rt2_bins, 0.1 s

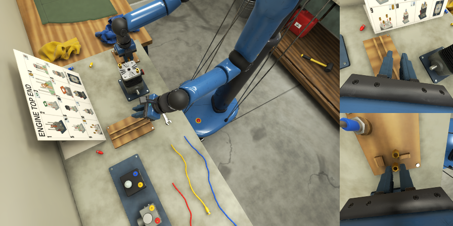R 559 -5 32, 0 0 -100, -93 -37 0, 19. L 511 354 128, 76 -10 -64, -14 -99 0, 20. Base. Camera 418 678 853, -6 -39 -92, -100 8 3

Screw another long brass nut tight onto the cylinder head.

0 128 128 128 128 128 128 241 128 128 128 128 128 128 200 128 128 128
